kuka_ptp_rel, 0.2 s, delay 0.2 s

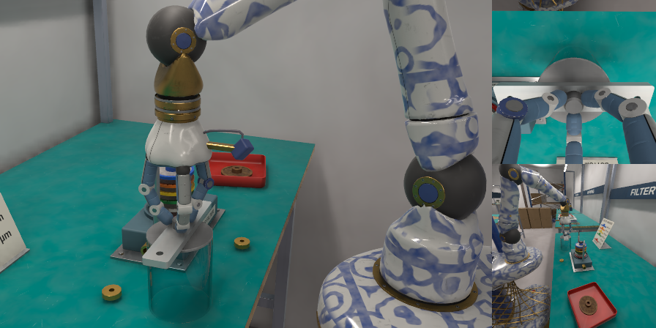R joints 47 16 59 110 -15 62 -26, 447 22 148, -1 0 -100, 73 69 -1, 19, tips 0 -18 146, 15 9 146, -15 9 145. Torso joints 422. Base. Camera 393 639 475, -6 -93 -36, -100 4 5

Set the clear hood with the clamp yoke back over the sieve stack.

PTP_REL {A1 0.45, A2 -0.73, A3 0.31, A4 -0.86, A5 0.81, A6 1.21, A7 -0.72}
GRIP(1.9)
